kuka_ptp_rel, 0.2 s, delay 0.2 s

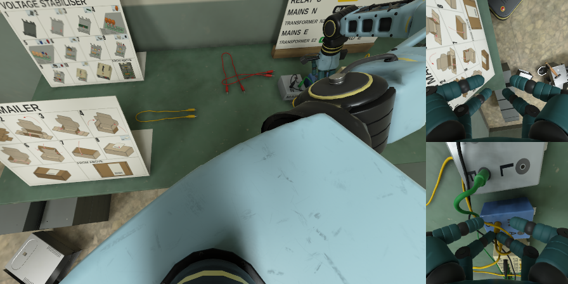R joints 49 109 -87 85 91 -65 23, 186 -689 76, -24 -17 -96, 71 -70 -5, 33, tips 19 -24 109, 19 24 109, -19 6 125, -19 -10 128. L joints 99 64 -75 97 97 -112 -13, 460 333 327, -1 -1 -100, -67 74 0, 32, tips 19 24 109, 19 -24 109, -19 -17 131, -19 17 131. Torso joints 766. Base. Head -40 68. Camera 96 -33 591, 29 -25 -92, -64 -76 0

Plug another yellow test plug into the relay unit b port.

R: PTP_REL {A1 -0.04, A2 0.07, A3 -0.06, A4 0.06, A5 0.03, A6 0.10, A7 -0.01}
L: PTP_REL {A1 -0.02, A2 0.09, A3 0.00, A4 0.10, A5 0.01, A6 0.03, A7 0.01}
L: GRIP(31.9)
